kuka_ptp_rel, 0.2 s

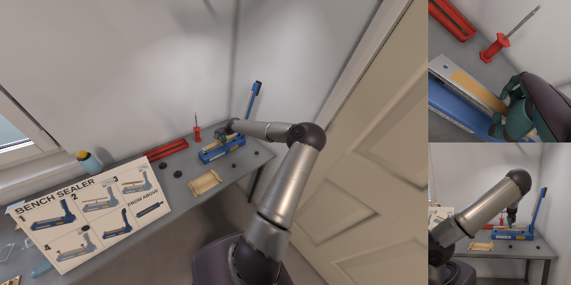R joints 50 54 54 84 -50 26 -5, 674 -116 840, 7 -10 -99, 95 31 4, 15, tips 17 25 107, 17 67 108, 7 45 63, -10 43 56, -22 42 51. Torso joints 569. Base. Camera 23 128 1461, 71 -22 -67, -29 -96 0

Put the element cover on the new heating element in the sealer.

GRIP(0.3)
